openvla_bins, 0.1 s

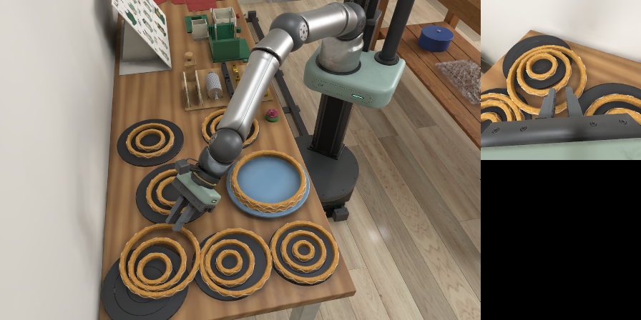R -157 150 875, -55 82 16, -67 -55 49, 17. Camera 1621, 0 -67 -75

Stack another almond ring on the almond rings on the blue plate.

120 125 127 126 133 140 39
